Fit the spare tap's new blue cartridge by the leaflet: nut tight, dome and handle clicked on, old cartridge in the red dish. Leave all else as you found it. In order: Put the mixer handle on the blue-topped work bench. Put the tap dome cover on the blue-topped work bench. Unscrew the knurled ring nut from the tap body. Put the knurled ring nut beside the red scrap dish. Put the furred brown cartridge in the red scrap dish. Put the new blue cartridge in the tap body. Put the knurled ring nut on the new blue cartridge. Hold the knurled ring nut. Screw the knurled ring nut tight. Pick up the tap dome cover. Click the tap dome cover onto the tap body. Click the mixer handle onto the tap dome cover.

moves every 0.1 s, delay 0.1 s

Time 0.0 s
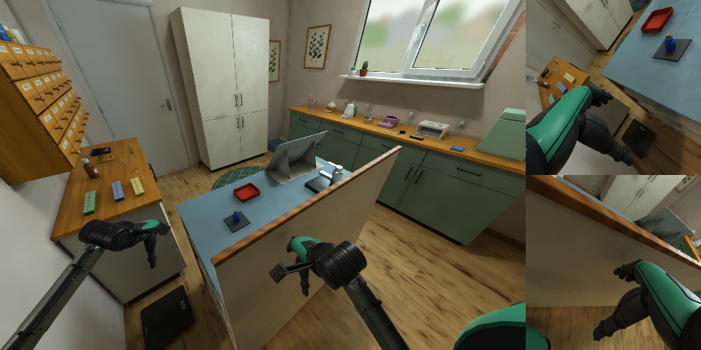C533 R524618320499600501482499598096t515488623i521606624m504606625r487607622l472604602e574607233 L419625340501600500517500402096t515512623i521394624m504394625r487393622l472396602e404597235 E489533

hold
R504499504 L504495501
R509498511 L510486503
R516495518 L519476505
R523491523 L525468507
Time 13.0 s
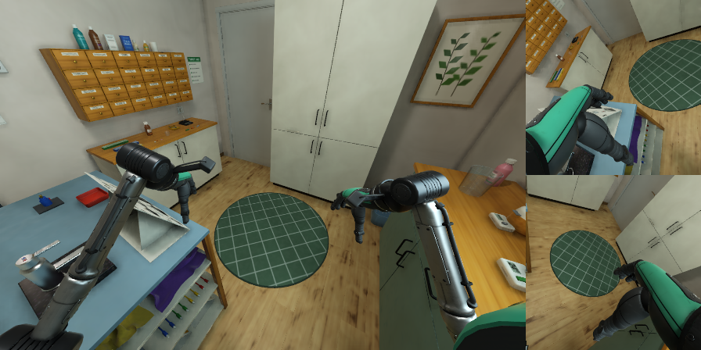C533 R558594339500600501482499598096t515488623i521606624m504606625r487607622l472604602e583604257 L449586348500600500517500401096t515512623i521394624m504394625r487393622l472396602e416590267 E489533

B543461538
B542463538
B541464537
B540464535
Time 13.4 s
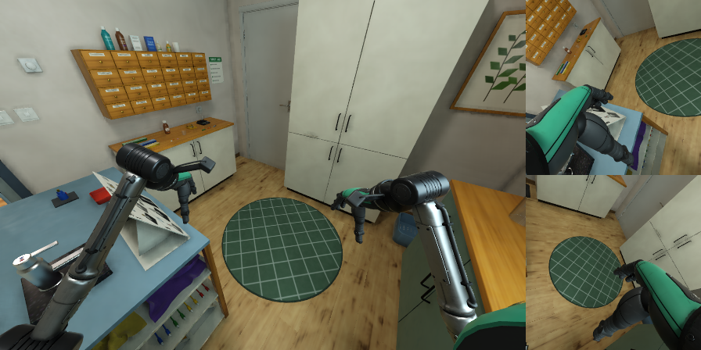C533 R558594339500600501482499598096t515488623i521606624m504606625r487607622l472604602e583604257 L449586348500600500517500401096t515512623i521394624m504394625r487393622l472396602e416590267 E489533

B538465533
B536467532
B535469531
B533470530
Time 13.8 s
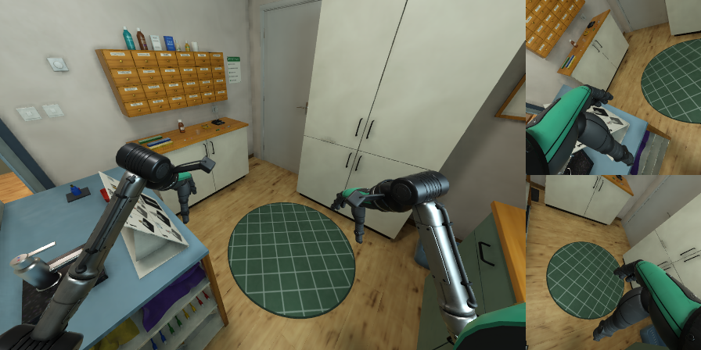C533 R558594339500600501482499598096t515488623i521606624m504606625r487607622l472604602e584604260 L449586348500600500517500401096t515512623i521394624m504394625r487393622l472396602e417590268 E489533

B531471528
B530473527
B528475525
B526476523
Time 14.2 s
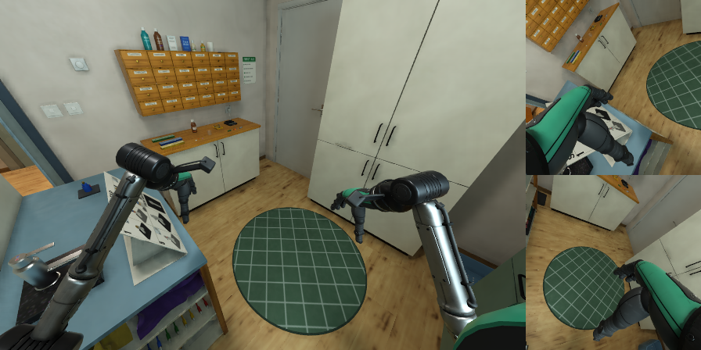C533 R559594339500600501482499598096t515488623i521606624m504606625r487607622l472604602e583604257 L449586348500600500517500401096t515512623i521394624m504394625r487393622l472396602e417590267 E489533

B524478521
B522480520
B519482518
B517484516
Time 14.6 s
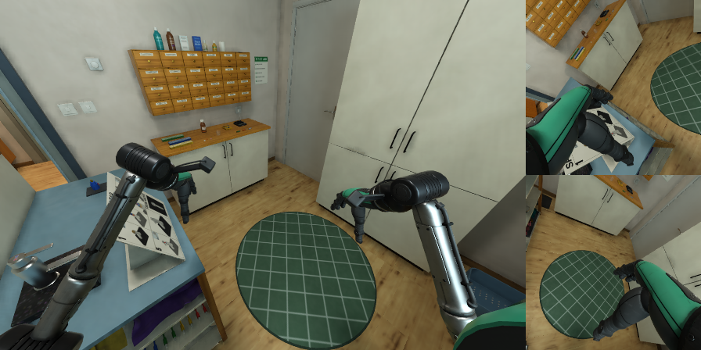C533 R559594339500600500482499598096t515488623i521606624m504606625r487607622l472604602e584604259 L449586348500600500517500401096t515512623i521394624m504394625r487393622l472396602e417590267 E489533

B515486514
B514487512
B511489510
B509492508
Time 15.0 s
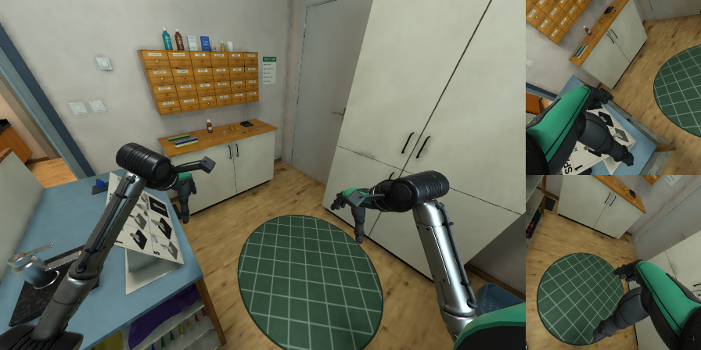C533 R559593339500600501482499598096t515488623i521606624m504606625r487607622l472604602e583604257 L449586348500600500517500401096t515512623i521394624m504394625r487393622l472396602e417590267 E489533

B507494506
B505496504
hold
B501498502
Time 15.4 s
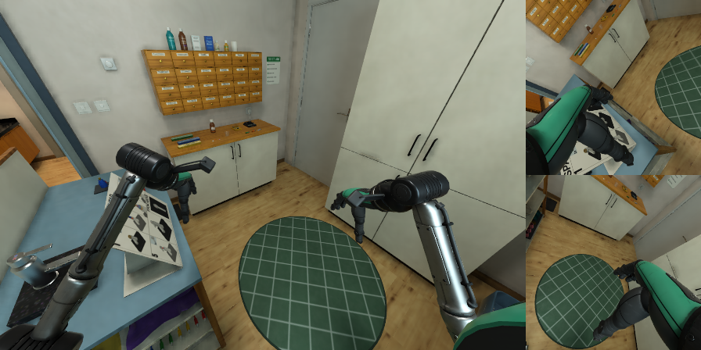C533 R559594339500600500482499598096t515488623i521606624m504606625r487607622l472604602e583604257 L449586348500600500517500401096t515512623i521394624m504394625r487393622l472396602e417590267 E489533

B503495506
B507490511
B511486517
B514481523
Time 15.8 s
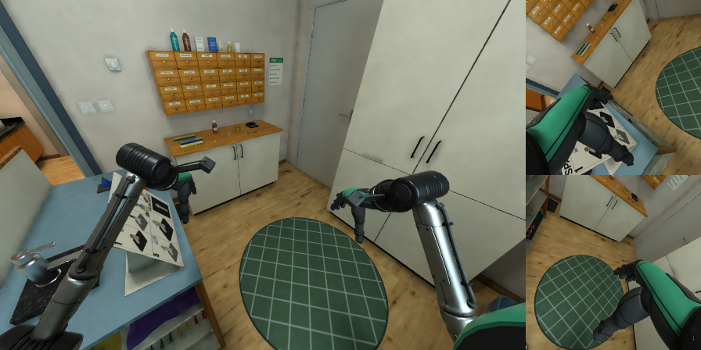C533 R559593339500600501482499598096t515488623i521606624m504606625r487607622l472604602e585604260 L449586348501600500517500401096t515512623i521394624m504394625r487393622l472396602e418590268 E489533

B517477528
B521472533
B524469538
B527465543
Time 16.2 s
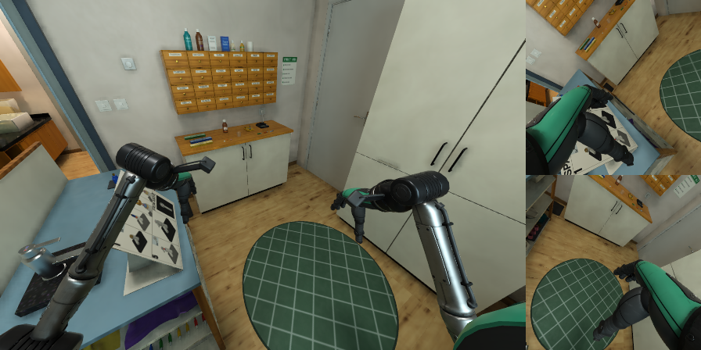C533 R559593339500600501482499598096t515488623i521606624m504606625r487607622l472604602e585604261 L449586348501600500517500401096t515512623i521394624m504394625r487393622l472396602e418590268 E489533

B530461548
B533457552
B536455556
B539452560
